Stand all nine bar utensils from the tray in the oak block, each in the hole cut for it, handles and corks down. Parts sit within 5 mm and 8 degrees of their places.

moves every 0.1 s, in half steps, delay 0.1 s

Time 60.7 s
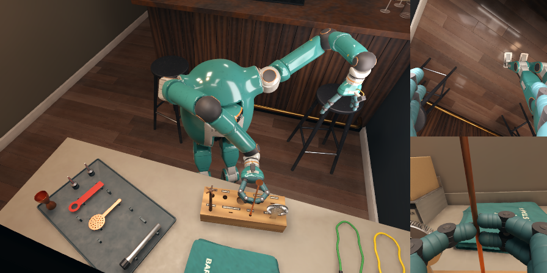C549 R545716352495512401400505505000t500489629i512506629m488507630e503650410 L646686453500600500402500479126t500575645i512426647m488426647e641645525

R500514500
hold
hold
R500500500
hold
R500504500
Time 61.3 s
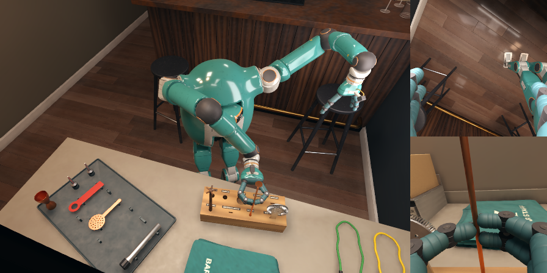C549 R545718352495512401400505505000t500489629i512506629m488507630e503651409 L646686453500600500402500479126t500575645i512426647m488426647e641645525

R500516500
R500534500e513524501
R500546500
R500550500
R500544500
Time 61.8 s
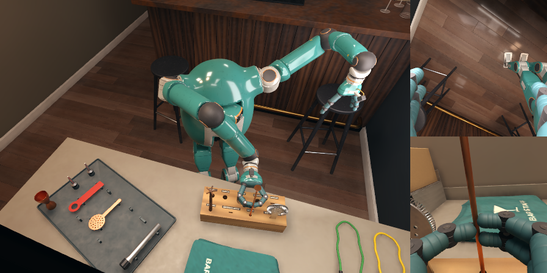C549 R545727352495512401400505505000t500489629i512506630m488507630e506659409 L646686453500600500402500479126t500575645i512426647m488426647e641645525

R500532500
hold
R500504500
hold
hold
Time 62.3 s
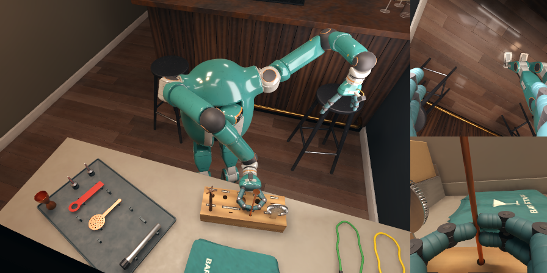C549 R545732352495512401400505505000t500489629i512506630m488507630e507662408 L646686453500600500402500479126t500575645i512426647m488426647e641645525

Rt500505498i500496498m500497498
Rt500501499i500499499m500499499
Rt500499500i500501500m500501500
Rt500498500i500502500m500502500
Rt500497500i500503500m500504500
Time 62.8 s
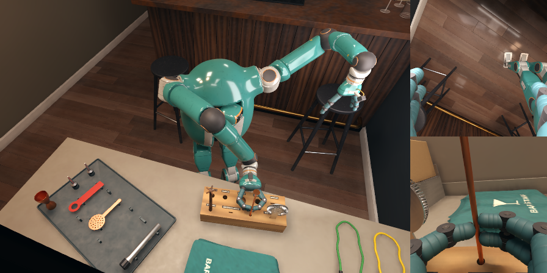C549 R545732352495512401400505505003t500488630i512507630m488508630e507662408 L646686453500600500402500479126t500575645i512426647m488426647e641645525

Rt500496500i500505500m500505500
Rt500496499i500507500m500506500
Rt500498500m500505501
hold
Ri500502501
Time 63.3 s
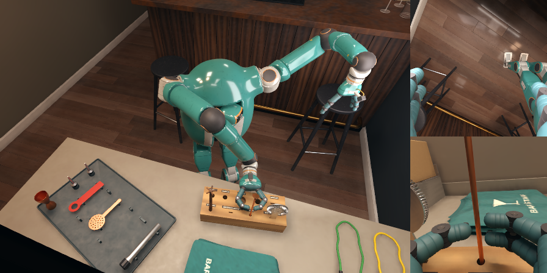C549 R545732352495512401400505505014t500483629i512514630m488514630e507662408 L646686453500600500402500479126t500575645i512426647m488426647e641645525

hold
hold
R500492519t500495500i500505500m500505500
R498482538502500501500t500494500i500506500m500506500
R484476551506502501500
R463476555511504502500
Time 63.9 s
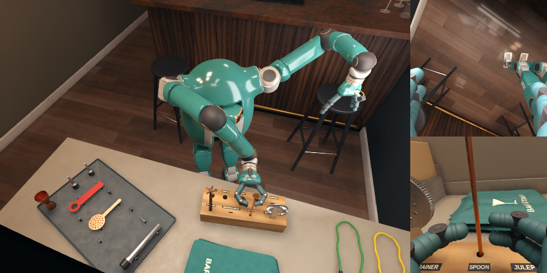C549 R545729357495513401400504505023t500479630i512520631m488519630e507660409 L646686453500600500402500479126t500575645i512426647m488426647e641645525

R432484552522506502500
R405490546531510502500
R385492534538514502500e410432479
R374496525545516503500
R370498516549520504500
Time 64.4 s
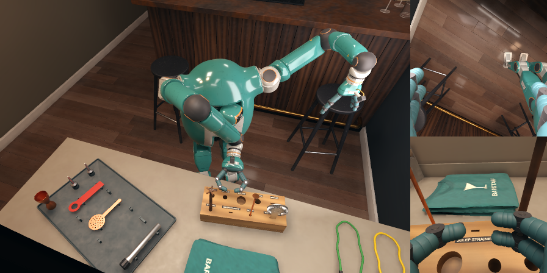C549 R518726370486542410401499516027t500477630i512521631m488521631e486641405 L646686453500600500402500479126t500575645i512426647m488426647e641645525

R369500508550524502500
R367502500549526499500e345458503
R368502496550526497500e345470518
R371502491548528494500e345486526
R371504486545528492500e341514529
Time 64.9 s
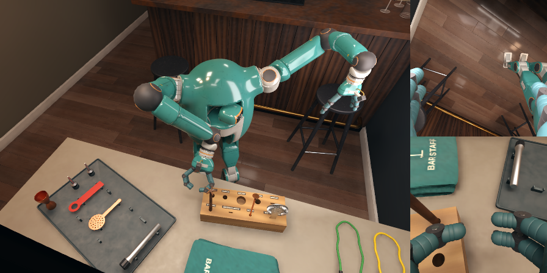C549 R483728371470577443407489535027t500477630i512522631m488521631e445632407 L646686453500600500402500479126t500575645i512426647m488426647e641645525

R370504481539526488500e345532538
R369506478536524486500e354546546
R368504475530522485500e370550555
R366510474526520483500e394546558
R368508471521516480500e416536559
